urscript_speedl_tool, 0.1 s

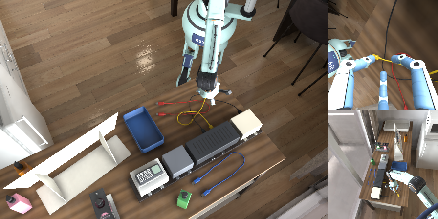R 228 1115 753, 21 92 34, -69 38 -61, 44, tips 0 -30 147, 26 15 146, -26 15 147. Base. Camera 1190, 0 86 51, 100 0 0

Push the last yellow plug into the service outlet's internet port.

speedl(in_tool([-0.042, -0.067, 0.042, 0.50, -0.39, -1.06]), a=5)
rq_move(177)
set_thumb([0.000, 0.000, 0.000])
set_index([0.000, 0.000, 0.000])
set_middle([0.000, 0.000, 0.000])
set_base([0.000, 0.000, 0.00])
